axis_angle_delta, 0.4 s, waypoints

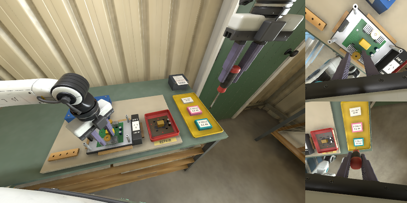R 485 -202 309, 0 0 -100, 8 -100 0, 29. L 317 228 86, 0 -1 -100, 93 -37 0, 37. Base. Head 8 45. Camera 151 11 498, 70 10 -71, 14 -99 0

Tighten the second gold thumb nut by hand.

right position: -0.1 0.1 0.0; gripper: 0.0
left position: 0.0 0.0 0.0; rotation: 0.00 0.00 1.00 11.0; gripper: 0.0
base: 0.0 0.0 0.0
